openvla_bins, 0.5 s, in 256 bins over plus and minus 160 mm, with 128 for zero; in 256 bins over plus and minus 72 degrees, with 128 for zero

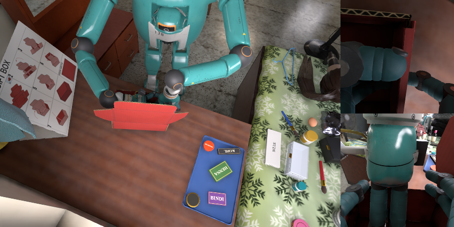R -22 -32 833, 95 10 30, 10 80 -59, 86, tips 0 -52 145, 12 51 146, -12 51 147. L -23 -4 898, -16 51 84, 98 3 17, 7, tips 0 11 127, 12 -12 130, -12 -13 130. Base. Camera 796, 6 -51 -86

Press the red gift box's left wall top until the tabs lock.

131 128 128 128 128 129 175 128 128 128 128 128 128 128 128 128 128 127 128 128 123 131 0 128 127 127 128 128 128 128 128 128 128 128 128
